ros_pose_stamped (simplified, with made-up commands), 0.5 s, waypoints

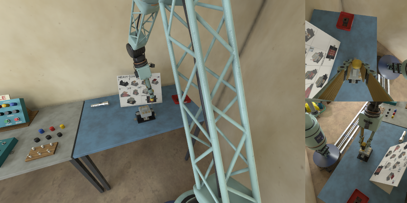R 746 -56 239, -4 -25 -97, -100 7 3, 32. Base. Head -20 38. Camera 60 181 725, 74 -27 -61, -34 -94 0
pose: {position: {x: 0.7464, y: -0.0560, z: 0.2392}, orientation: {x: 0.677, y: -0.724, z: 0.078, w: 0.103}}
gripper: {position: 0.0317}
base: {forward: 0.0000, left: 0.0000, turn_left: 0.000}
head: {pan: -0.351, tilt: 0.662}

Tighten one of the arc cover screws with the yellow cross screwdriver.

pose: {position: {x: 0.7515, y: -0.0619, z: 0.2370}, orientation: {x: 0.289, y: -0.948, z: 0.031, w: 0.126}}
gripper: {position: 0.0000}
base: {forward: 0.0000, left: 0.0001, turn_left: 0.000}
